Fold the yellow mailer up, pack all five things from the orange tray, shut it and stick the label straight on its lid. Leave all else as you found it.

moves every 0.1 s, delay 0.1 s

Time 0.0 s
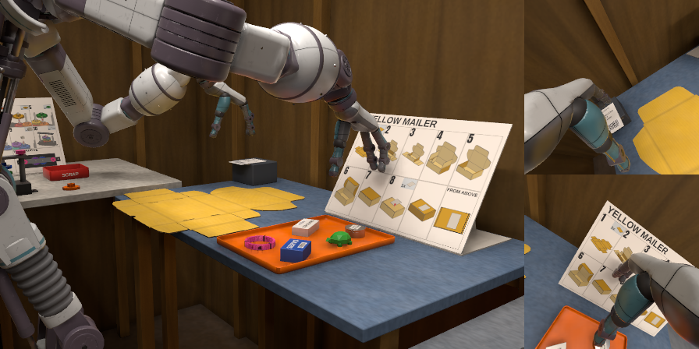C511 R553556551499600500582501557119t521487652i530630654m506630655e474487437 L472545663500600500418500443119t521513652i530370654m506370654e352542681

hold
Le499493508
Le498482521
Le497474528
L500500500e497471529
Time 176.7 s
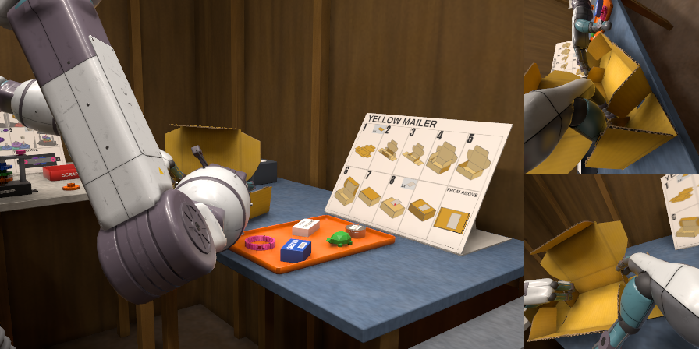C511 R462578568442550565570490570119t521468641i530647641m503651641e465554401 L430581612529576559414494550000t520453652i530436654m506437653e285501597

R497503503498497502500
R497504503497497503500t500502501i500500501m503494503
R498503503t500504502i500496503m502493504
R499503504498498501500t500503501i499499500m501497501
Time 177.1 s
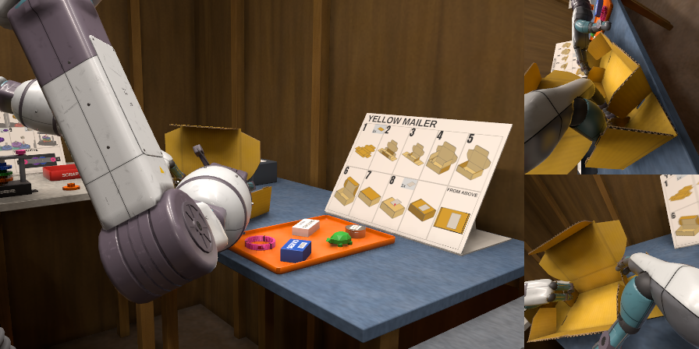C511 R463578568441549564570492571119t521470642i531647642m505651642e466554401 L430581612529576559414494550000t520453652i530436654m506437653e286501597

R501502504t500505503i499497501m501495502
R501501504498499501500t500503502
R503501504
R503501503499499501500
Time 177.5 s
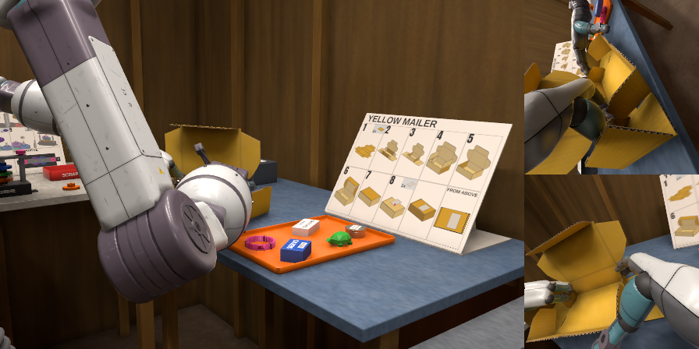C511 R464578569442550564571493570119t522473644i531644643m505648643e465554402 L430581612529576559414494550000t520453652i530437654m506436653e285501597

R504501503
R504501503499500501500t500502500
R505500503499501501500
R505500503m500499500
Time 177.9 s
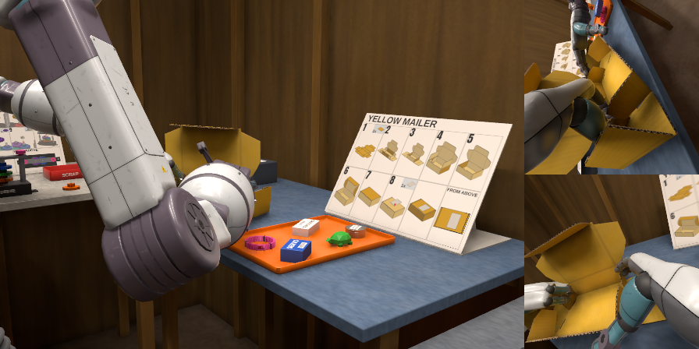C511 R465577570442550564571493570119t522475644i532643644m506646644e466554403 L430581612529576559414494550000t520453652i530437654m506436653e285501597

R505501503500502500500t499501501i498500500m500499501
R504501504
R503501504500502501500t499501501m500499501
R503501504t500502501i500499501m500499501
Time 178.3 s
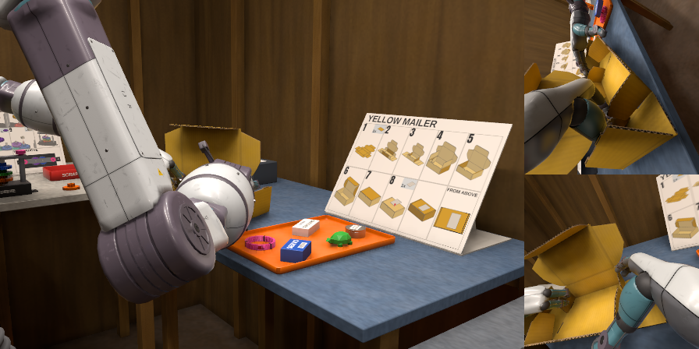C511 R467577570443550566573493568119t522475645i530643644m506645644e464555404 L430581612529576559414494550000t520453652i530437654m506436653e286501597

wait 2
Rt499502501i500499501m500499501
Rt499502501
Rt499502501
Rt500503501i500499501m500499500
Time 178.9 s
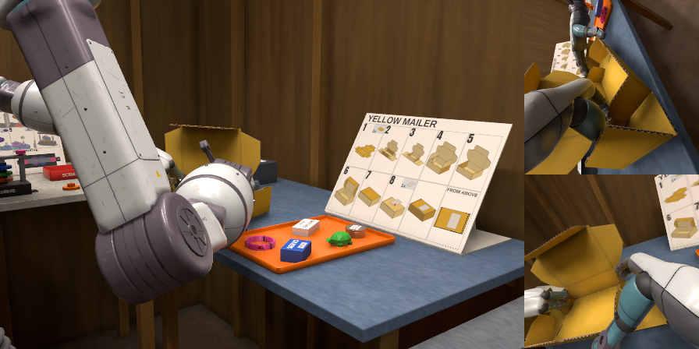C511 R467577571443549566573494568119t521476645i530642645m506644646e464556404 L430581612529576559414494550000t520453652i530437654m506436653e286501597

R500501502500500499500
R496499500503498496500i500498501m500498501
R492497499505495494500
R492498500t500502501
R493500503t500502501i500498501
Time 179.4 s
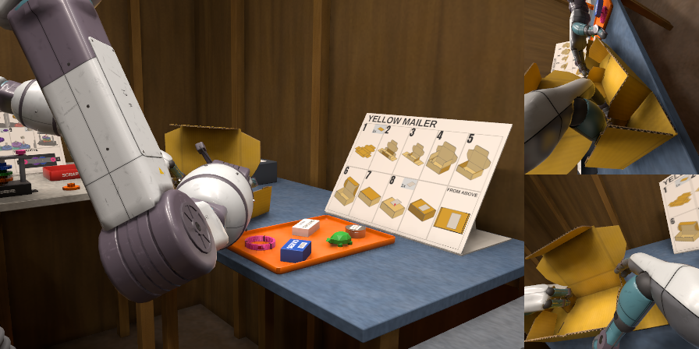C511 R465576570444550566570486570119t522479646i530640646m505644646e466554402 L430581612529576559414494550000t520454652i530436654m506437653e285501597

R494504504498499503500t500503501m501496501
R496507503495499505500t500503501i500498501
R498508503494498506500t500504501i500498500m502494502
R498508503495498506500i500498501m502493503
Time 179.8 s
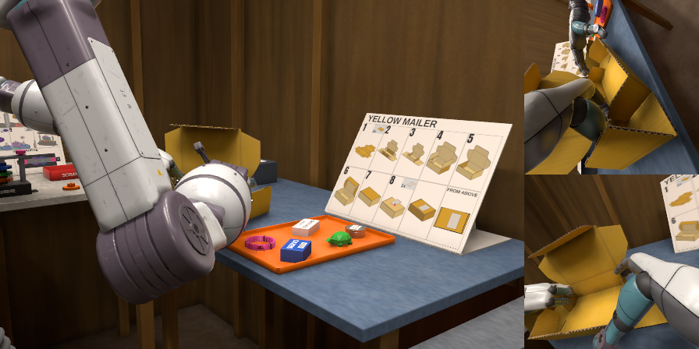C511 R464576570443550565571490569119t522481647i530638647m504647645e464555403 L430581612529576559414494550000t520454652i530437654m506437653e286501597

R498506503496498504500t500504502i500498501
Rt500503501i499498501m501492503
Rt500504501i498497501m501491503
Rt500504501i498496501m501490503
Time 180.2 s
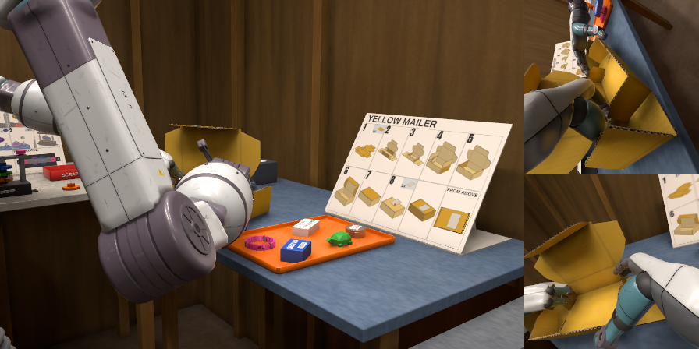C511 R464577570441550564572496570119t521486649i532637648m505647645e465555404 L430581612529576559414494550000t520454652i530437654m506437653e286501597

Rt500501501i498498501m501491504
R498505504t500504502i498496502m501490504
R500505504t500505501
R500504504498499502500t500508502i498495502m500489504
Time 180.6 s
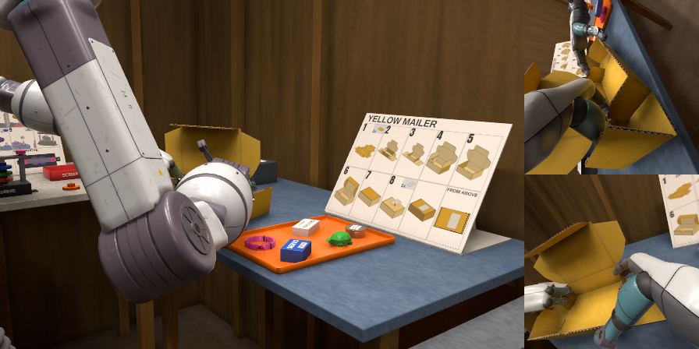C511 R465578570441550564572495570119t521489650i532634649m505646646e465555404 L430581612529576559414494550000t520454652i530437654m506437653e286501597

R500504504t500508502i498495502m500489504
R500504504i498495501m500489503
R501504504498499502500t500505501i498496501m501490503
R501504504t500505501i498496501m501490503
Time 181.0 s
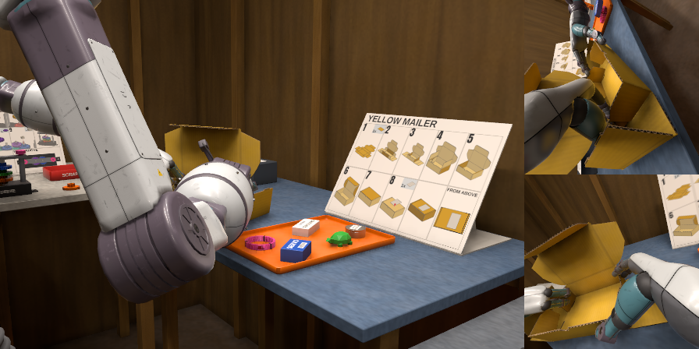C511 R466577571442550564572495569119t522495652i532629651m505642647e464555404 L430581612529576559414494550000t520454652i530437654m506437653e286501597

R501503504498500502500m501491503
R501503504t500510503i498491504m501485506
R500504504
R500504504499499502500t500509503m501487505
